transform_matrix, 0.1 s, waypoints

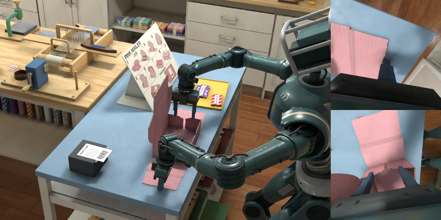R 513 -98 84, 0 1 -100, -100 3 0, 69. L 510 297 13, 12 5 -99, 1 100 5, 0. Base. Camera 195 1510 1199, 20 -81 -56, -97 -26 3
right matrix: -0.026 -1.000 -0.004 0.513 -1.000 0.026 0.010 -0.098 -0.009 0.004 -1.000 0.084; gripper: 0.069
left matrix: -0.992 0.012 0.123 0.510 0.018 0.999 0.048 0.297 -0.122 0.050 -0.991 0.013; gripper: 0.000
base: 0.000 0.000 0.000

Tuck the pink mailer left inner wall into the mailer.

right matrix: -0.024 -1.000 -0.011 0.512 -1.000 0.024 0.004 -0.098 -0.003 0.011 -1.000 0.076
left matrix: -0.992 0.013 0.125 0.510 0.018 0.999 0.036 0.293 -0.124 0.038 -0.991 0.014
